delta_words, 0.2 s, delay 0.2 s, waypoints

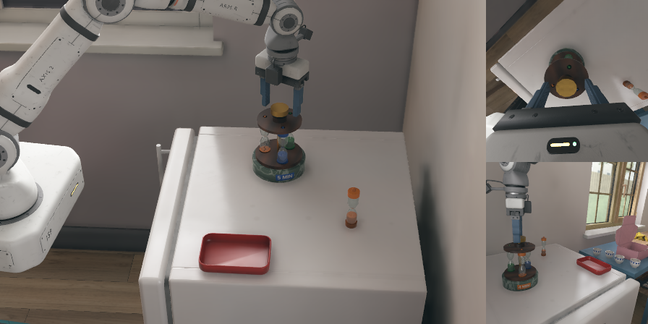R 71 1003 1529, -1 100 -1, 84 0 -55, 70. Camera 1174, -1 60 80, 100 2 0

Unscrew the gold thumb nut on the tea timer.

R left 4 down 12 near 4 ccw 1 close 40
